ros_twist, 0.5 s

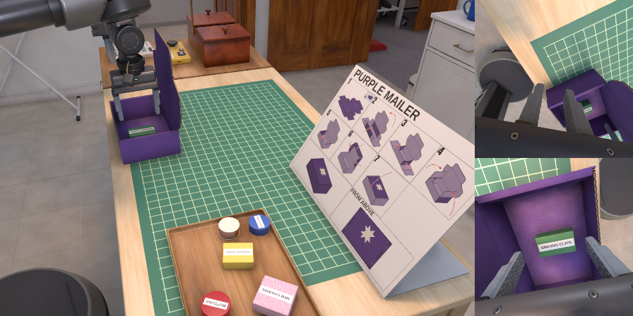R 508 -54 99, 0 0 -100, -99 17 0, 88. L 535 196 161, 0 -22 -97, 65 -74 17, 29. Base. Camera 259 -1010 624, 41 70 -58, 86 -50 0

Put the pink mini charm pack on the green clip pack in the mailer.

right_twist: {linear: {x: -0.044, y: -0.265, z: 0.003}, angular: {x: -0.01, y: 0.01, z: 0.12}}
right_gripper: {position: 0.079}
left_twist: {linear: {x: 0.000, y: 0.000, z: 0.000}, angular: {x: 0.00, y: 0.00, z: 0.00}}
left_gripper: {position: 0.029}
cmd_vel: {linear: {x: 0.000, y: 0.000}, angular: {z: 0.000}}
